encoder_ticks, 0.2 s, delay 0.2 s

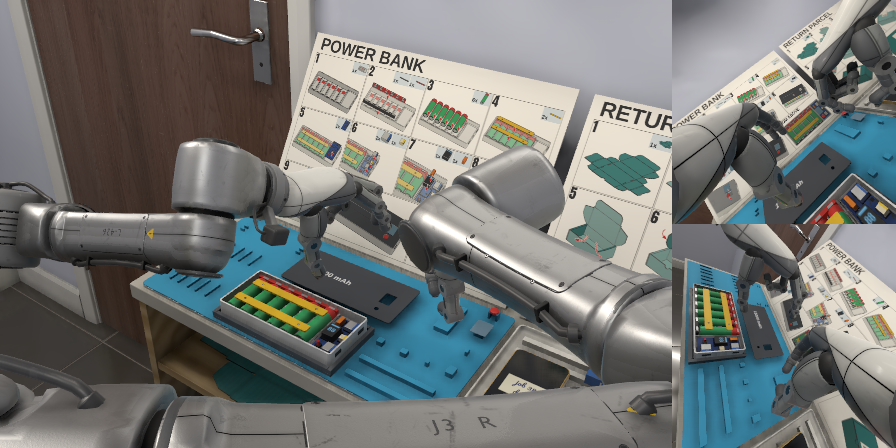R joints 71 65 -77 114 71 -43 22, 652 -173 82, 0 0 -100, 67 74 0, 9, tips 17 33 122, 18 69 123, 7 47 80, -11 43 71. L joints 49 24 -57 111 3 -81 66, 665 -29 96, 36 -10 -93, -91 21 -37, 88, tips 10 1 134, 25 -103 136, 7 -104 135, -11 -43 72. Torso joints 646. Base. Camera 65 -489 604, 66 53 -53, 63 -78 0
2853,2791,1168,3343,2861,1564,2302,9,17,33,122,18,69,123,7,47,80,-11,43,71,2606,2319,1395,3309,2085,1127,2794,88,10,1,134,25,-103,136,7,-104,135,-11,-43,72,646,0,0,2048

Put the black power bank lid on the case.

2853,2791,1169,3343,2861,1564,2303,9,17,32,123,18,68,123,7,47,79,-11,43,70,2620,2243,1393,3204,2020,1005,2877,88,10,1,134,25,-103,136,7,-104,135,-11,-43,72,646,0,0,2048
